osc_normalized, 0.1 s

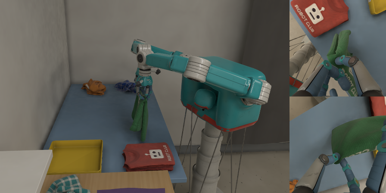R 362 -231 272, 1 1 -100, 100 -1 1, 1, tips 0 -2 123, 98 0 106, 0 12 124, -98 0 106. L 426 -88 273, 1 1 -100, 100 -2 1, 3, tips 0 2 119, -17 0 79, 0 -15 126, -99 0 106. Base. Camera 990 983 786, -43 -82 -38, -89 45 4

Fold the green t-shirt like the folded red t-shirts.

[0.000, 0.000, 0.000, 0.000, 0.000, 0.000, 1.00, 0.000, 0.000, 0.000, 0.000, 0.000, 0.000, 0.000, 0.000, 0.000, 0.000, 0.000, 0.000, 0.000, 0.000, 0.000, 0.000, 0.000, 0.000, 1.00, 0.000, 0.000, 0.000, 0.000, 0.000, 0.000, 0.000, 0.000, 0.000, 0.000, 0.000, 0.000, 0.000, 0.000, 0.000]
